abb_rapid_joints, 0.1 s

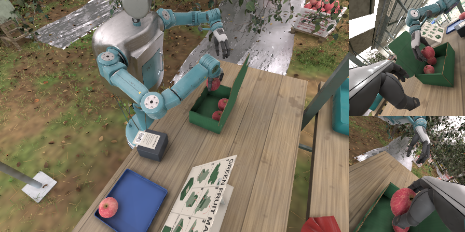R joints 88 23 -66 92 86 -71 -14, 526 2 158, 0 2 -100, 20 98 1, 60, tips 15 5 124, 22 82 125, 4 79 125. L joints 51 65 -25 128 78 -58 7, 494 208 203, 24 -23 -94, -68 65 -33, 59, tips 15 -10 124, 22 -84 125, 4 -84 125. Torso joints 213. Base. Camera 698 -720 810, -32 54 -78, 89 44 -6
T_ROB_R: MoveAbsJ [88.3,22.9,-66.3,91.8,86.5,-71.5,-14.2], vmax, fine, tool0;
T_ROB_R: g_MoveTo 60.4;
T_ROB_R: Set_thumb [14.7,5.0,124.1];
T_ROB_R: Set_index [21.6,81.6,125.0];
T_ROB_R: Set_middle [3.7,79.2,125.1];
T_ROB_L: MoveAbsJ [50.9,65.5,-24.8,128.4,77.8,-58.2,7.4], vmax, fine, tool0;
T_ROB_L: g_MoveTo 59.4;
T_ROB_L: Set_thumb [15.0,-9.8,124.2];
T_ROB_L: Set_index [21.6,-84.1,125.2];
T_ROB_L: Set_middle [3.7,-84.4,125.0];
Set_torso [212.8];
Set_base [0.0,0.0,0.0];

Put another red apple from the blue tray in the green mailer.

T_ROB_R: MoveAbsJ [86.6,23.1,-66.9,92.1,85.3,-70.2,-14.6], vmax, fine, tool0;
T_ROB_R: g_MoveTo 45.7;
T_ROB_R: Set_thumb [15.7,18.0,124.0];
T_ROB_R: Set_index [21.0,72.8,124.4];
T_ROB_R: Set_middle [4.0,73.7,124.1];
T_ROB_L: MoveAbsJ [51.0,65.4,-24.8,128.4,77.7,-58.3,7.4], vmax, fine, tool0;
T_ROB_L: g_MoveTo 59.6;
T_ROB_L: Set_thumb [14.7,-9.6,124.2];
T_ROB_L: Set_index [21.6,-84.3,125.2];
T_ROB_L: Set_middle [3.8,-84.6,125.0];
